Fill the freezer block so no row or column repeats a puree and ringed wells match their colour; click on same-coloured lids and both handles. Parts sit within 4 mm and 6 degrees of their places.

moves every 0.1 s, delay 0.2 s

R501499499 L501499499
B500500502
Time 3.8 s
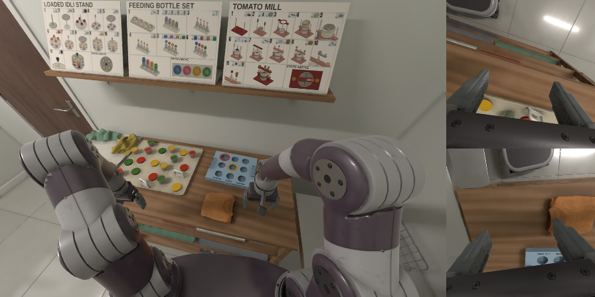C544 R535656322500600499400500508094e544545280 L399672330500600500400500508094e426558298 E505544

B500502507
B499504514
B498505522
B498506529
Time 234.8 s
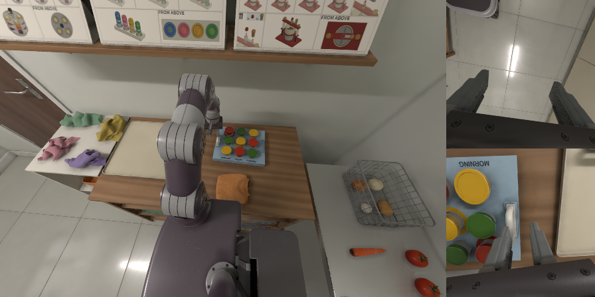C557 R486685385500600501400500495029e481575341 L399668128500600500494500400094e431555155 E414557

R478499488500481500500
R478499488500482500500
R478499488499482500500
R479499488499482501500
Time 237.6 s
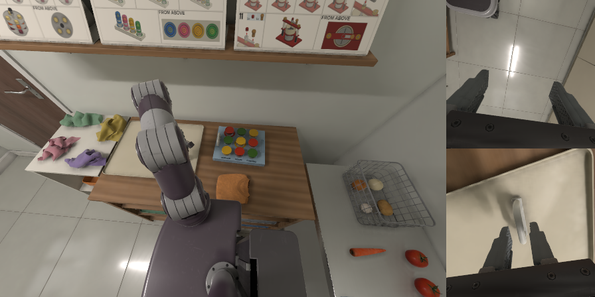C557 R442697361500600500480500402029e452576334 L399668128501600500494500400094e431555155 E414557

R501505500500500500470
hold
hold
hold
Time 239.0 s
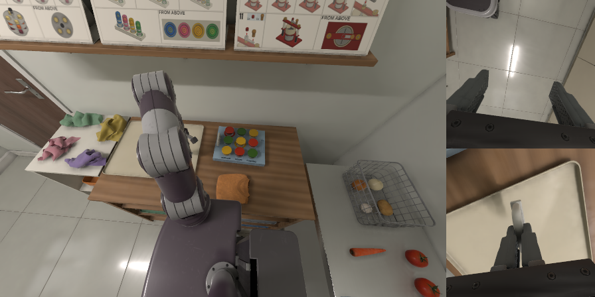C557 R450684362499600501469501405010e459565329 L399668128501600500494500400094e431555155 E414557

R551492508500518499500
R551495508500519499500
R551497507500519499500
R551498507500519499500
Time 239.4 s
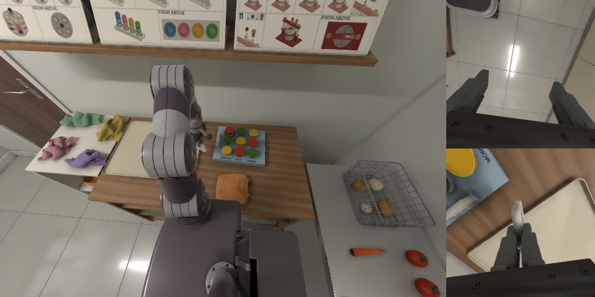C557 R473677366499600500443499418010e475561328 L399668128500600500494500400094e431555155 E414557

R551499508500518499500
R551500508500518499500
R551500507500519499500
R551499507500519499500
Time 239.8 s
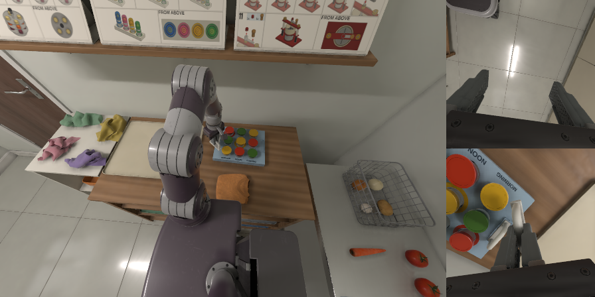C557 R494677369499600500423499436010e487564330 L399668128500600500494500400094e431555155 E414557

R551499507500519499500
R551499507500518499500
R551500507500518499500
R551500507500519499500
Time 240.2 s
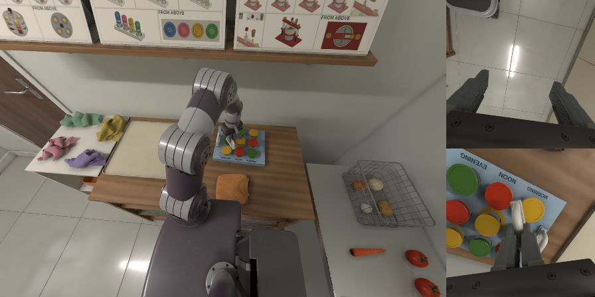C557 R512677372499600500410499456010e495566331 L399668128500600500494500400094e431555155 E414557

R550500507500519499500
R550501507501518499500
R550504507501518499500
R549508507500518499500
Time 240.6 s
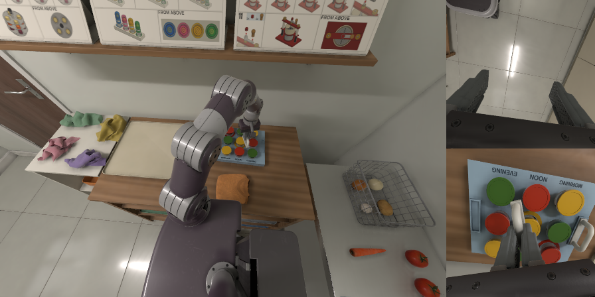C557 R533677375499600499402499482010e506573332 L398668128500600500494500400094e430555155 E414557

R543515506500516499500
R534520505500513498500
R520520503501508498500
R509516501501503499500
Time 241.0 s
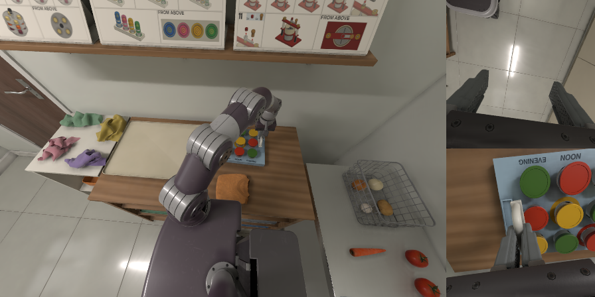C557 R553681378499600499400499507010e517584334 L398668128500600500494501400094e430555155 E414557

R503509500
hold
hold
hold
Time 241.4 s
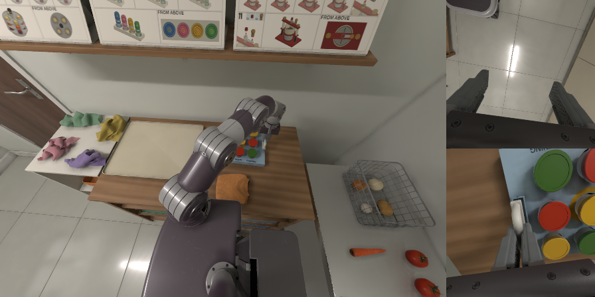C557 R559688379500600500401500514010e521592336 L398668128500600500494500400094e430555155 E414557

R499499499500501500500
R498500499500501499500
R497506501498500496500
R496512503496500494500
R497511502496500495500
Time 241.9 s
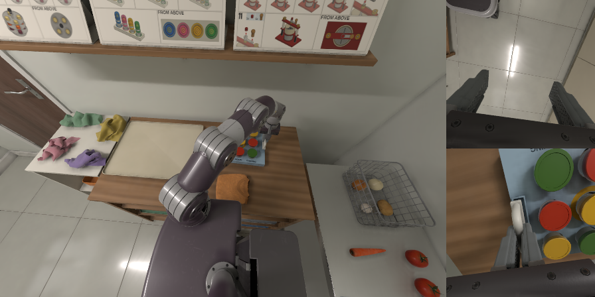C557 R559688379501600500401501514010e520593336 L398668128500600500494500400094e430555155 E414557

R498506501
R499504499
R500504499
R499502500
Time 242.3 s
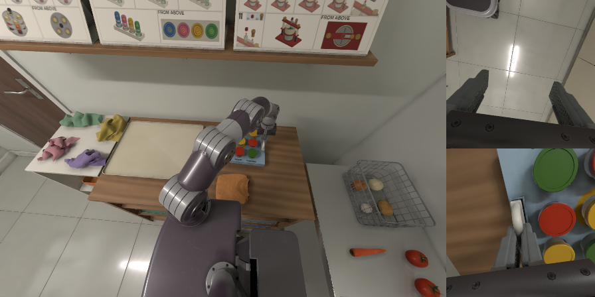C557 R558692380506600495401507514010e519596338 L398668128500600500494500400094e430555155 E414557

R498500502501500500500
R499500501502500502500
R500501499503500505500
R501501498503500505500
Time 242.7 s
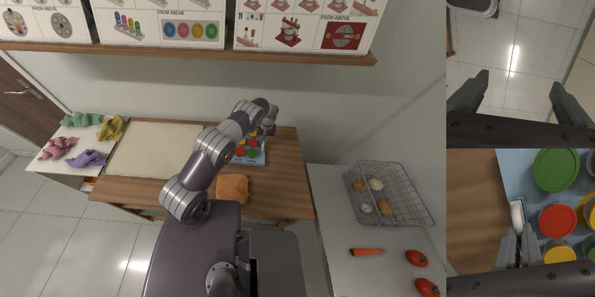C557 R558694381506600496401507514010e519597338 L398668128500600500494500400094e430555155 E414557

R501502498503500503500
hold
hold
hold
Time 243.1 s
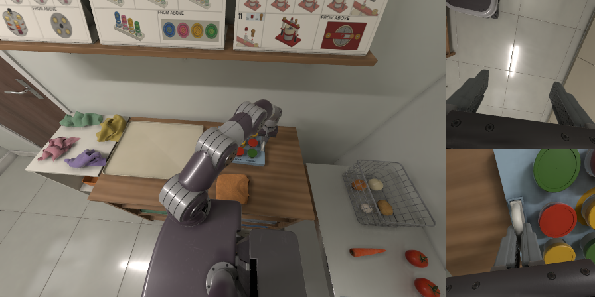C557 R558695380500600500401500514010e521598337 L398668128500600500494500400094e430555155 E414557

hold
R500503499
R500507499
R499508499
R499510499
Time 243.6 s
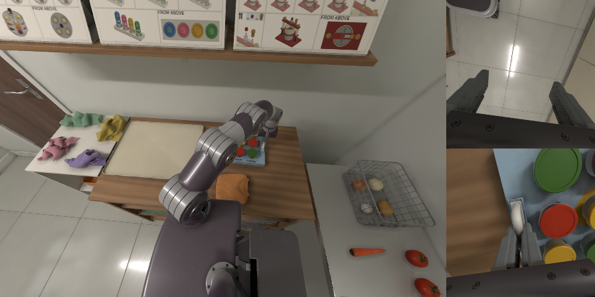C557 R558695380500600500401500514010e521598337 L399668128500600500494500400094e430555155 E414557

R499511499
R499509499
R499503499
R499497499
